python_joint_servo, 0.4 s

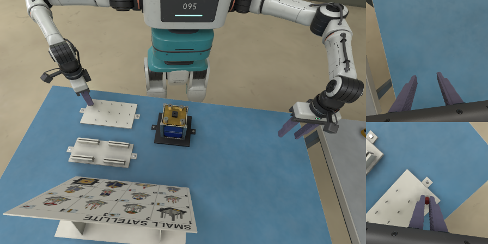R joints 114 101 -124 128 -101 84 94, 285 -426 890, 0 0 -100, -91 -41 0, 11. L joints 104 45 -107 70 101 -87 11, 559 350 989, 0 0 -100, -20 -98 0, 52. Torso joints 388. Base. Camera 834 -138 1603, -50 13 -86, 12 99 8
right.servo_j([1.983, 1.771, -2.171, 2.226, -1.754, 1.468, 1.638])
right.gripper.move(0.011)
left.servo_j([1.807, 0.793, -1.862, 1.226, 1.766, -1.518, 0.200])
left.gripper.move(0.052)
torso.move(0.388)
base.move(0.000, 0.000, 0.000)

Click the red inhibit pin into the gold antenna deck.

right.servo_j([1.997, 1.773, -2.125, 2.241, -1.721, 1.519, 1.644])
right.gripper.move(0.000)
